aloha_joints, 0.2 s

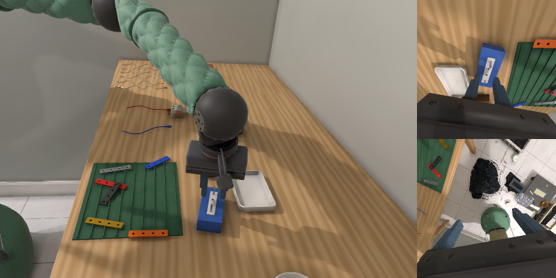R joints 95 29 -81 114 -82 98 -94, 641 18 268, 0 0 -100, 0 -100 0, 110. L joints 91 24 -106 45 93 -92 -34, 1038 338 62, -15 21 -97, -81 -58 0, 28. Torso joints 627. Camera 1376 -110 498, -55 68 -49, 74 66 8
[1.590, 0.411, -1.850, 0.777, 1.629, -1.597, -0.595, 0.26, 1.663, 0.506, -1.421, 1.996, -1.425, 1.715, -1.637, 1.00, 0.627]

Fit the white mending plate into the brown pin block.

[1.571, 0.408, -1.846, 0.769, 1.620, -1.583, -0.595, 0.26, 1.663, 0.507, -1.421, 1.996, -1.425, 1.715, -1.637, 1.00, 0.627]
